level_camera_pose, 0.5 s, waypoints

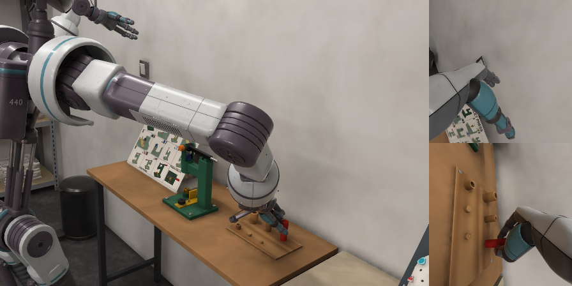R 279 778 1363, 64 76 2, 6 -8 100, 6, tips 21 39 153, 25 77 155, 9 54 83. L -365 192 2080, 96 27 -9, 4 -44 -90, 119, tips 21 14 152, 30 -130 154, 6 -130 154. Base. Camera 837, 2 33 94, 100 -5 0
R570694591564576502506492600006t500500500i500500500m500500500 L409548770596527491504456410119t500500500i500500500m500500500 B500500500

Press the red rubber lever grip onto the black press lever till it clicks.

R570690591564577502506492600000t503527490i503472489m500501496
